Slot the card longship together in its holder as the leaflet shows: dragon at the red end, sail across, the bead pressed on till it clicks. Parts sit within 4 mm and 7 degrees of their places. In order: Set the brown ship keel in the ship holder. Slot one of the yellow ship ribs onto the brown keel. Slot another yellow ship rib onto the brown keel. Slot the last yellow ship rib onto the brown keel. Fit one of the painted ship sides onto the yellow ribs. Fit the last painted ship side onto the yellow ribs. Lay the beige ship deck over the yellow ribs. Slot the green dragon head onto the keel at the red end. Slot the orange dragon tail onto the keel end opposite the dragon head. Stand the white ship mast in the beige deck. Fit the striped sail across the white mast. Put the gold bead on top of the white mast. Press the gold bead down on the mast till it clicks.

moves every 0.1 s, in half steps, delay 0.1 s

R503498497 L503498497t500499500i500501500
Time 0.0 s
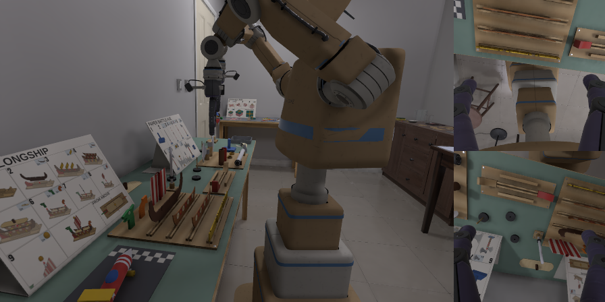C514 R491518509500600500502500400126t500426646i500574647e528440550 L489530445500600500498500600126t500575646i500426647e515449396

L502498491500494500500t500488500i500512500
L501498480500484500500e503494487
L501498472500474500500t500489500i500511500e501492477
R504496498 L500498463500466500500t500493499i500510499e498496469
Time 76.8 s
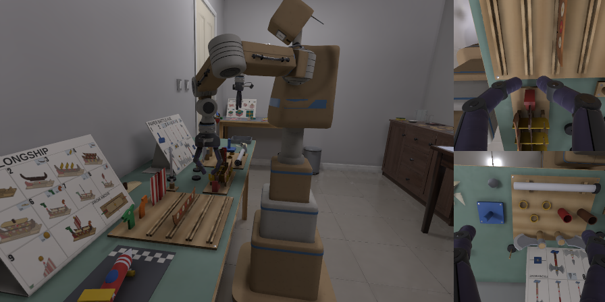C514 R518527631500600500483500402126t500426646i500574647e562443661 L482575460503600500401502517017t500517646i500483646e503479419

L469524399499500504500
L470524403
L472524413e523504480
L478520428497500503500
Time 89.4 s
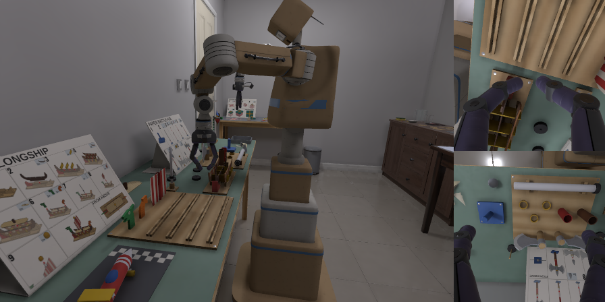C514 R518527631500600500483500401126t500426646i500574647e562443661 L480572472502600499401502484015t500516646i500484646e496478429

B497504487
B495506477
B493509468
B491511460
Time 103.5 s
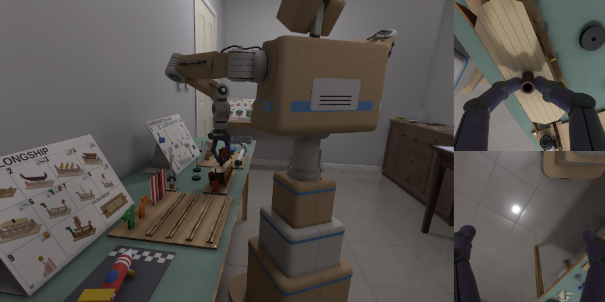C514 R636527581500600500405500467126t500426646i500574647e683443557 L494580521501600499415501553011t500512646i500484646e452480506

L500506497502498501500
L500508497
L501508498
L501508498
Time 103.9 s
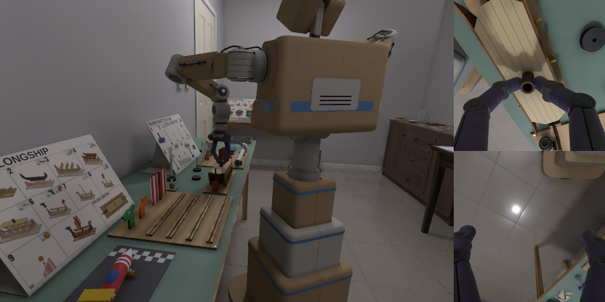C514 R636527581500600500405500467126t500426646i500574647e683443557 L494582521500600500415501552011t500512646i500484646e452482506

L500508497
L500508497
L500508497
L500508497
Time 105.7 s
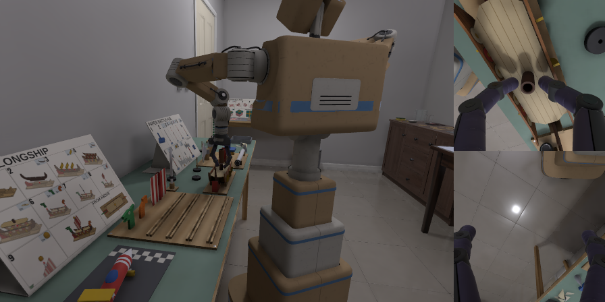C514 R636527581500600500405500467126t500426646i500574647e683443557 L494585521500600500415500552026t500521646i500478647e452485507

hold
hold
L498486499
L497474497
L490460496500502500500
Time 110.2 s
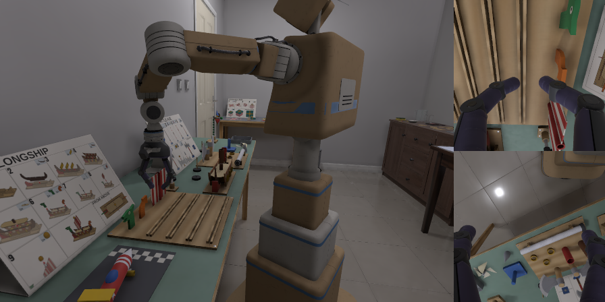C514 R574527598500600500437500422126t500426646i500574647e627443602 L441576429501600501401501512023t500520646i500481647e469480392

L434518435499506502500
L444522446497506503500
L465522464
L485518484
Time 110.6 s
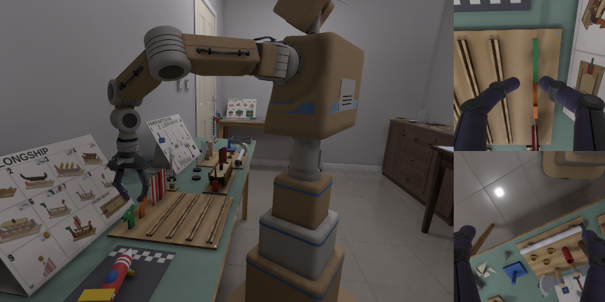C514 R574527597500600500437500422126t500426646i500574647e627443602 L429581418501600500401501516023t500520646i500481647e468482394

L497510495500502503500
L501502498
hold
hold
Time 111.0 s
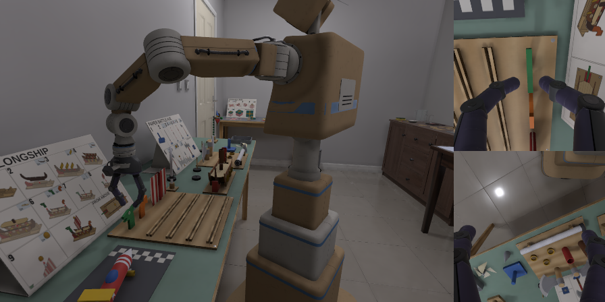C514 R574527597500600500437500422126t500426646i500574647e627443602 L428583417500600500401500516023t500520646i500481647e467483394

hold
hold
L504496501
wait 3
L502506501
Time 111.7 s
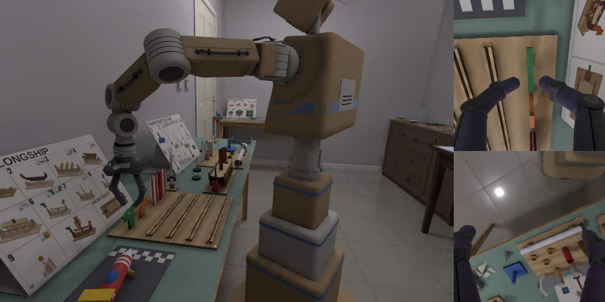C514 R574527597500600500437500422126t500426646i500574647e627443602 L428583417500600500401500516023t500520646i500481647e467483394

L502520501
L500536503
L500550503
L502554501500498500500
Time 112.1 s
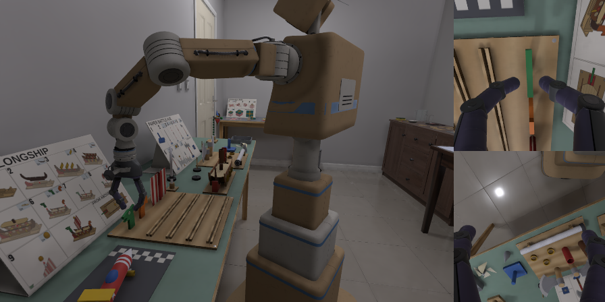C514 R574527598500600500437500422126t500426646i500574647e627443602 L428589418500600500401500516023t500520646i500481647e466486398

L503550500
L503534500
L503518500
L502506501
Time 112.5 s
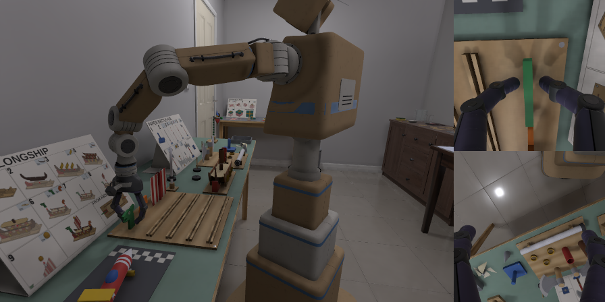C514 R574527597500600500437500422126t500426646i500574647e627443602 L428599418501600500401501516023t500520646i500481647e465491401

hold
hold
Lt500496501i500506500
hold
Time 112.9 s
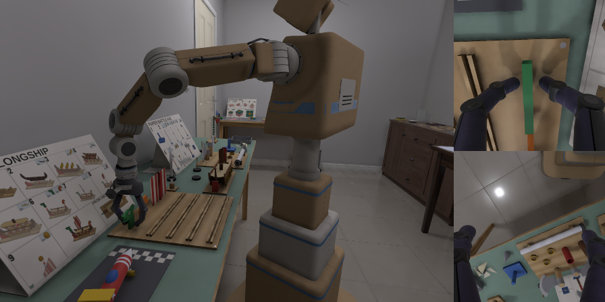C514 R574527598500600500437500422126t500426646i500574647e627443602 L428600418500600500401500516022t500519646i500481647e465491402

Lt500496500
Lt500494500i500506500
Lt500494500i500506500
Lt500495500i500506500
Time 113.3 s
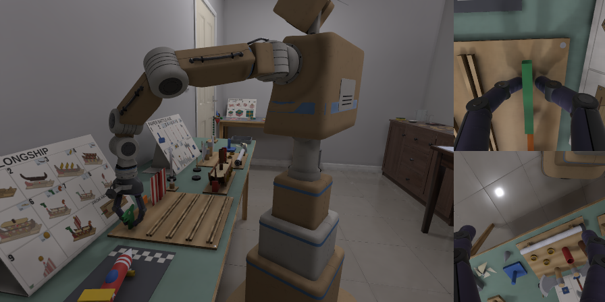C514 R574527598500600500437500422126t500426646i500574647e627443602 L428600418500600500401500516008t500513646i500488647e465491401

Lt500494500i500506500
Lt500498499i500503498
Lt500489495i500517492
L503498500t500480489i500530482
Lt500474484i500538474
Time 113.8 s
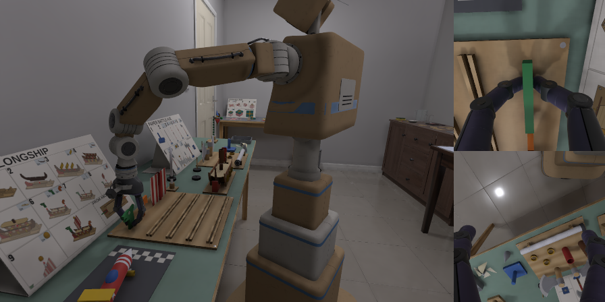C514 R574527598500600500437500422126t500426646i500574647e627443602 L428600418500600500401500516003t500510646i500491647e465491401

Lt500475485i500537475
hold
hold
L503482500
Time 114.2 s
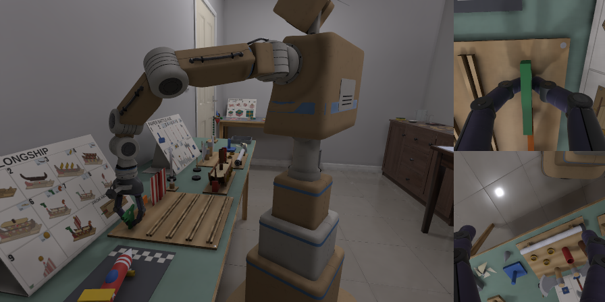C514 R574527598500600500437500422126t500426646i500574647e627443602 L428600418500600500401500516001t500508645i500491646e465491401

L503466500
L506452505
L511442515500500497500
L528440538499500492500
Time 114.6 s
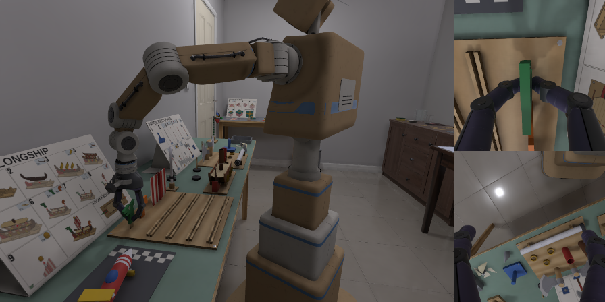C514 R574527597500600500437500422126t500426646i500574647e627443602 L428593419500600500401500516001t500508645i500491646e466486398

L547444562499500486500
L561452579496500483500
L564462585497500482500
L566470589497500482500
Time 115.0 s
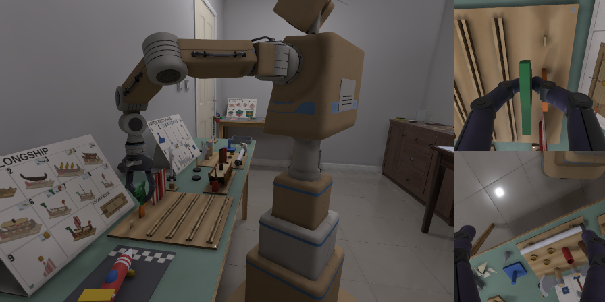C514 R574527598500600500437500422126t500426646i500574647e627443602 L438582431509600498402509516001t500508645i500491646e464483402

L567476590499500480500
L567482587497500479500
L569484589497500479500
L567484590497500482500
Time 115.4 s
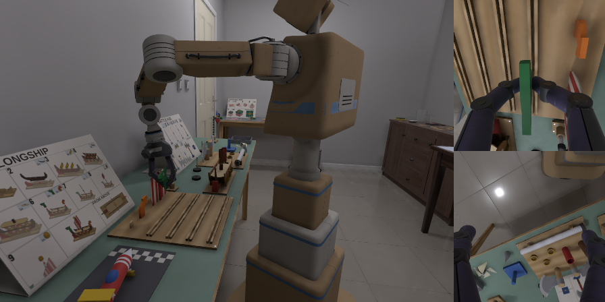C514 R574527598500600500437500422126t500426646i500574647e627443602 L452578450522597496404523515001t500508645i500491646e460483414

L567484590497500482500e489492580
L567488587499500480500e492492583
L566488589499500480500
L567490587499500480500
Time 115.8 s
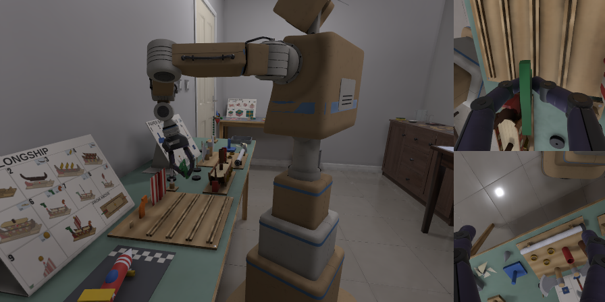C514 R574527598500600500437500422126t500426646i500574647e627443602 L467575468535593494408536514001t500508645i500491646e458483431

L564490585499500483500
L558492577500498484500e507508575
L552492566499498486500e509498572
L534494546501500490500
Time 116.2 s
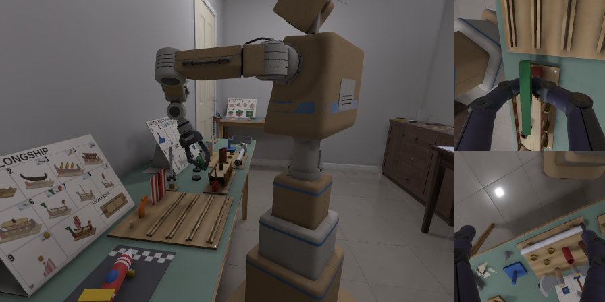C514 R574527598500600500437500422126t500426646i500574647e627443602 L481574485546588492413547513001t500508645i500491646e460484446

L522496527500500494500
L512496510
L504498501501500498500
hold
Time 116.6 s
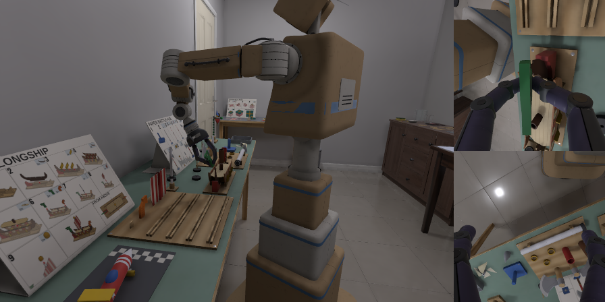C514 R574527598500600500437500422126t500426646i500574647e627443602 L485573491550586491415550513001t500508645i500491646e461485450

hold
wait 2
L500498497
L500498494
L500498494
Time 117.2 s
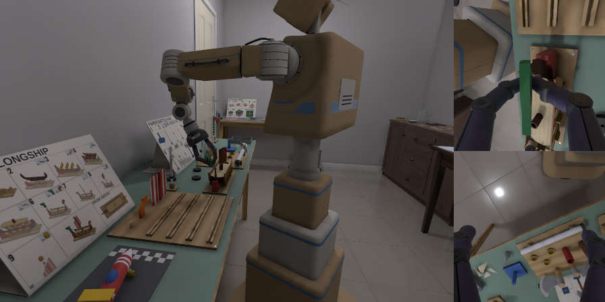C514 R574527598500600500437500422126t500426646i500574647e627443602 L485574491550586492415551513001t500508645i500491646e461485450

hold
hold
hold
L503498497498500499500
L504502495498502496500
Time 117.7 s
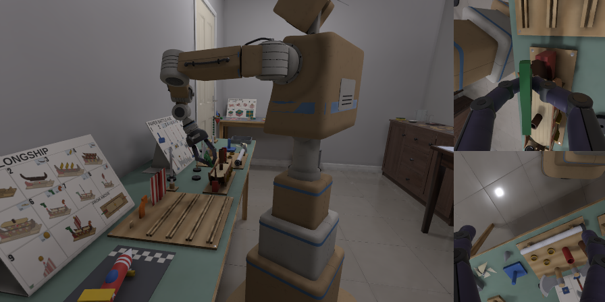C514 R574527598500600500437500422126t500426646i500574647e627443602 L484574490550586492415551513001t500508645i500491646e461485450

L504504495497502495500
L504502495
L505502497
L508500497
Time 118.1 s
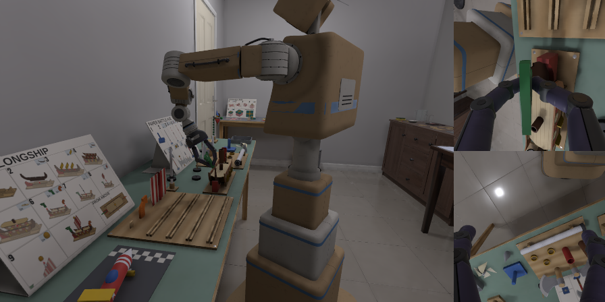C514 R574527598500600500437500422126t500426646i500574647e627443602 L485575490552585490416553513001t500508645i500491646e461486451

L508498497
L508498497
L508500497
L508500497
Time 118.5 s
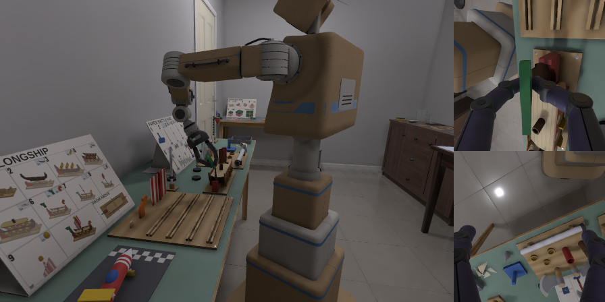C514 R574527598500600500437500422126t500426646i500574647e627443602 L486575490552585490416553513001t500508645i500491646e461486451

L507498495502500501500
L507498495502500507500
L508496497503500515500
L510496498503500527500t500476486i500537474
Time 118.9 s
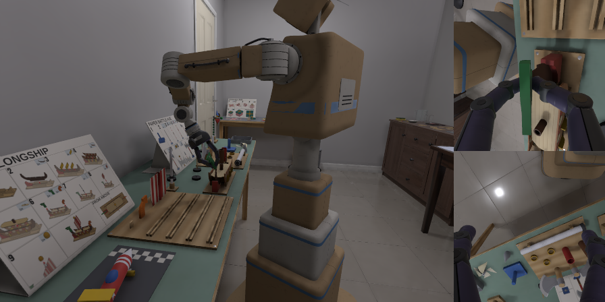C514 R574527598500600500437500422126t500426646i500574647e627443602 L488575489549587490415550513001t500508645i500491646e460486448

L510494498504500532500
L508494497505500534500
L510496498505500534500
L510496498505500534500
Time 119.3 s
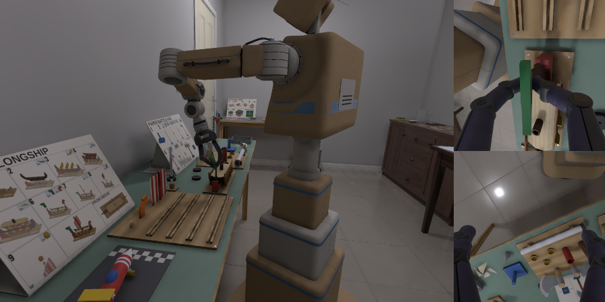C514 R574527598500600500437500422126t500426646i500574647e627443602 L489575489528596494405529515001t500508645i500491646e460483446

L508496497507500532500
L508498497505500528500
L505500497503500521500
L501502498501502511500
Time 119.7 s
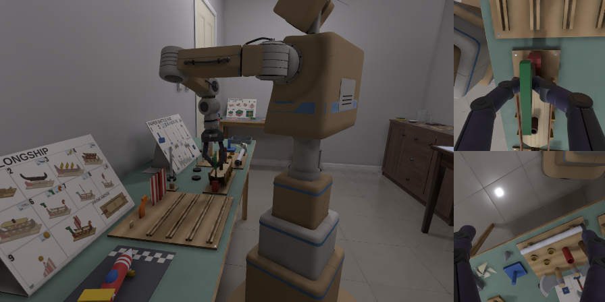C514 R574527598500600500437500422126t500426646i500574647e627443602 L490575489507600498401507516001t500508645i500491646e461482450

L500504497
L500504497500500500500
L500504497
L500506497
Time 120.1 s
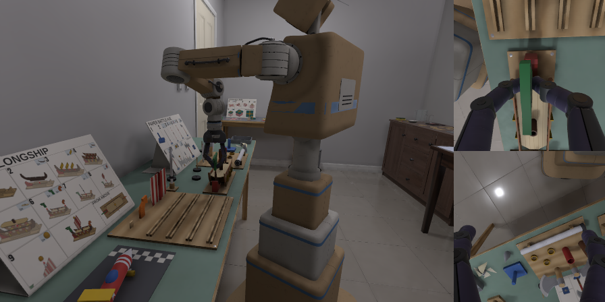C514 R574527598500600500437500422126t500426646i500574647e627443602 L489576489504600498401504516001t500508645i500491646e461483451

L501508498
L501506498
L500506497
L500506497
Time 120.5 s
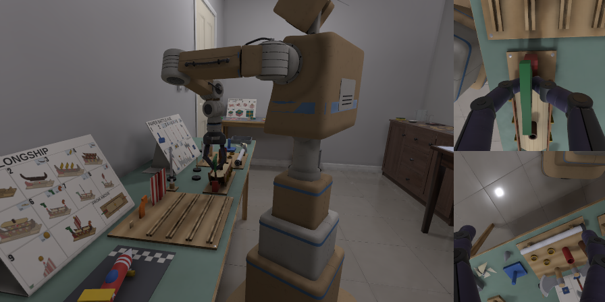C514 R574527598500600500437500422126t500426646i500574647e627443602 L489578489504600498401504516001t500508645i500491646e461484451

L501506498
L501506498
L503506497
hold
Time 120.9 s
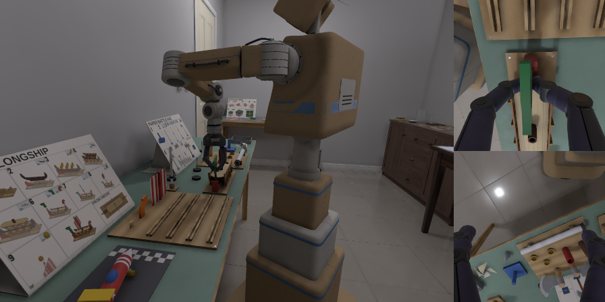C514 R574527598500600500437500422126t500426646i500574647e627443602 L489580489504600498401504516001t500508645i500491646e461486451

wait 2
L500498497t500481490i500531481
Lt500492497i500513495
Lt500501500i500499500
Lt500503500i500497500
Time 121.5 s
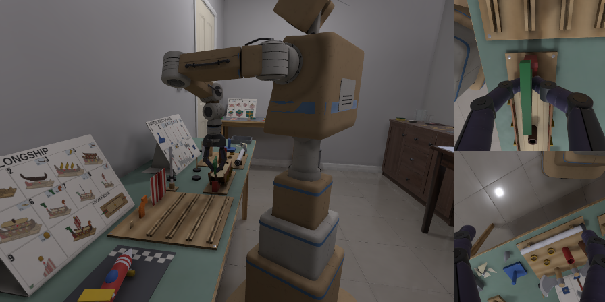C514 R574527598500600500437500422126t500426646i500574647e627443602 L489580489504600498401504516002t500509646i500491647e461486451

Lt500505499i500496499
Lt500509500i500491500
Lt500508500i500492500
L501498498t500505500i500495500
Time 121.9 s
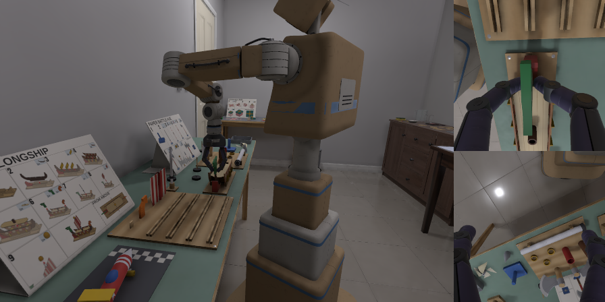C514 R574527598500600500437500422126t500426646i500574647e627443602 L489580489504600498401504516015t500516645i500485647e461486451

Lt500501500
hold
hold
hold
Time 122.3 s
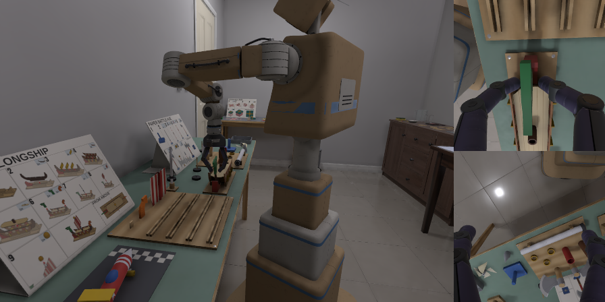C514 R574527598500600500437500422126t500426646i500574647e627443602 L489580489504600498401504516021t500519646i500482646e461486451

L501484498
L501468498e499472502
L500452497
L500442494e500448494
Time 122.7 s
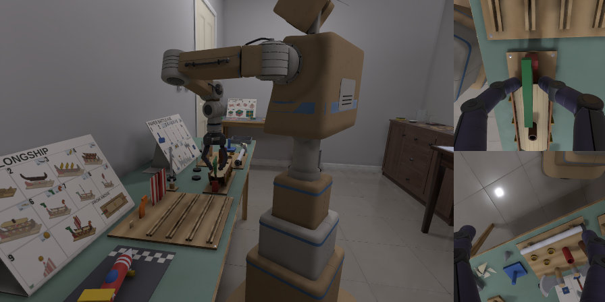C514 R574527598500600500437500422126t500426646i500574647e627444602 L489576489504600498401504516021t500519646i500482646e461481451

L492428485e499434480
L484428470e499436465
L469448444500500500500
L453478423
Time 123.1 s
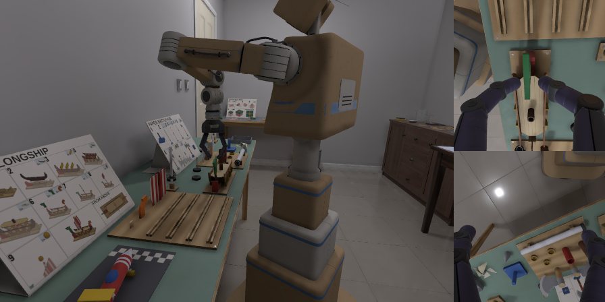C514 R574527598500600500438500422126t500426646i500574647e627443602 L487562485503600499401504516021t500519646i500482646e460469442

L445508410499500502500
L442524408500500503500
L447536409
L450542414
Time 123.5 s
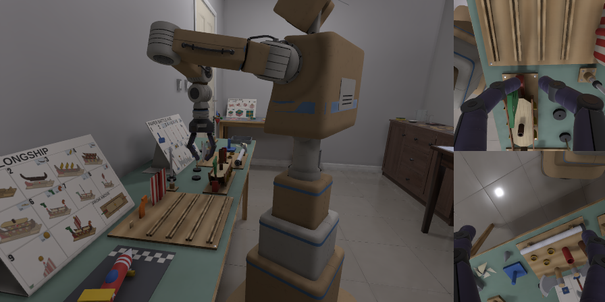C514 R574527598500600500437500422126t500426646i500574647e627443602 L475565467503600499401503516021t500519646i500482646e459473420

L455544424
L461540435
L474528454500500503500
L485516471
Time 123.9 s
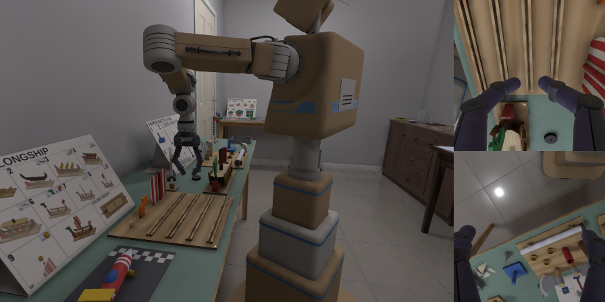C514 R574527598500600500437500422126t500426646i500574647e627443602 L465574452503600499401503516021t500519646i500482646e462479406

L493506486
hold
hold
hold
hold
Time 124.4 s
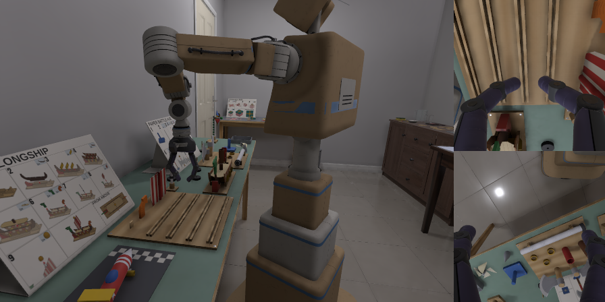C514 R574527598500600500437500422126t500426646i500574647e627443602 L464575450502600499401502516021t500519646i500482646e463479404

hold
L503498503
hold
L503496503
hold
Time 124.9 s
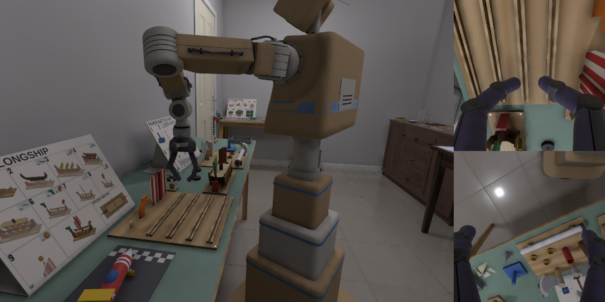C514 R574527598500600500437500422126t500426646i500574647e627443602 L464575451502600499401502516021t500519646i500482646e462479405

hold
L501498498 B501500500
B506496500
B516489500
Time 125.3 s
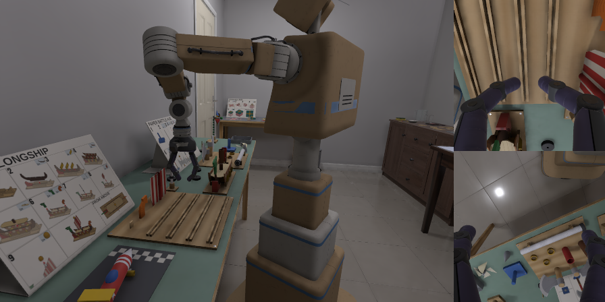C514 R574526598500600500437500422126t500426646i500574647e626443603 L463575451502600500401502516021t500519646i500482646e462479406

B527482499
B533478499
B533478499
B528481499
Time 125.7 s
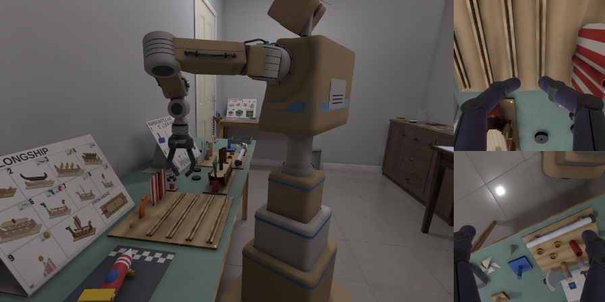C514 R569527614500600500437500422126t500426646i500574647e622443617 L459575467502600499401502516021t500519646i500482646e457479421

B520487499
hold
hold
hold
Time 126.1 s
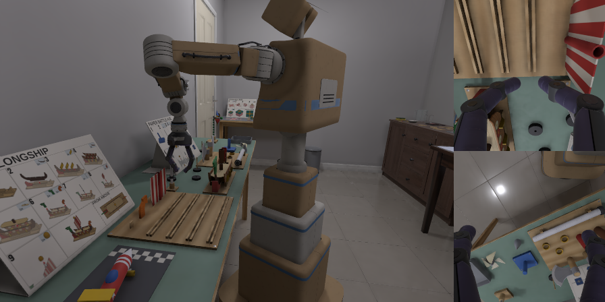C514 R568527618500600500437500422126t500426646i500574647e621443623 L457575472502600499401502516021t500519646i500482646e456479425

hold
hold
hold
hold
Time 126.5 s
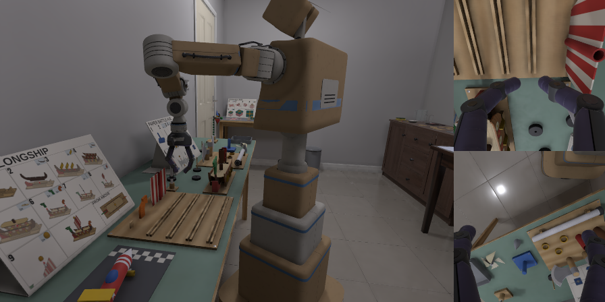C514 R568527619500600500437500422126t500426646i500574647e620443623 L457575472502600499401502516021t500519646i500482646e456479426

hold
L497488492t500501500i500499500
L490478484
L477472459
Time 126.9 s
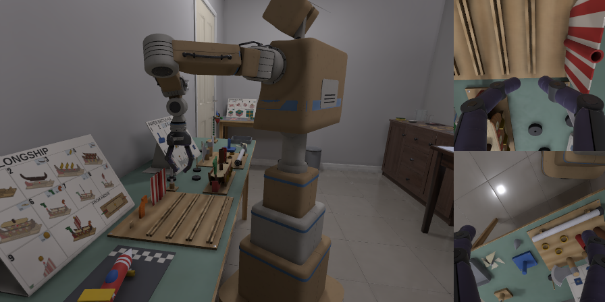C514 R568527618500600500437500422126t500426646i500574647e621443623 L456573470502600499401502516022t500520646i500481646e456478424

L463472436
L452480421
L447490414500500503500
L448500413
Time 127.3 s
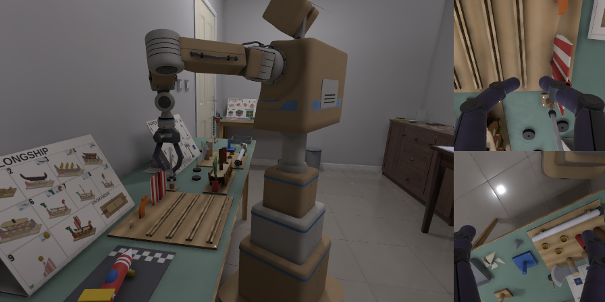C514 R568527618500600500437500422126t500426646i500574647e621443623 L446570455501600500401501516023t500520646i500481646e463479411

L449510416
L449524419
L453538423
L465548440500500503500
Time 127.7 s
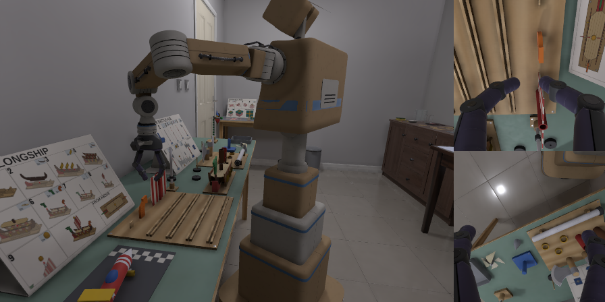C514 R568527618500600500437500422126t500426646i500574647e620443623 L435575439501600500401501516023t500520646i500481646e468481405

L476550461
L490542481
L500526494
L503510500
